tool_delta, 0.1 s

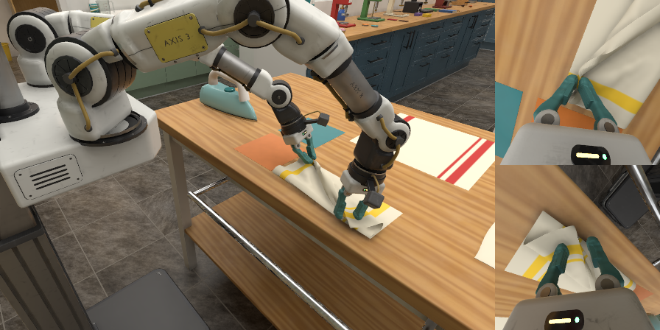R 218 437 491, -16 99 -2, -98 -16 -10, 28. L 170 437 709, 47 87 -17, -67 22 -71, 1. Camera 1344, 0 54 84, 100 0 0

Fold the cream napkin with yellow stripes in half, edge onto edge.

R500500502 L500500500500500500499
